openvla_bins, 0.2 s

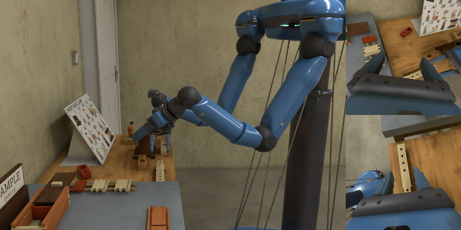R -53 142 1283, 2 91 -42, -100 1 -4, 54. L -104 66 1106, -69 55 47, 44 -20 88, 94. Base. Camera 540, 0 -97 -23

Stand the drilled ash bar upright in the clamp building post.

129 143 131 128 128 128 146 129 143 131 128 128 128 255 128 128 128
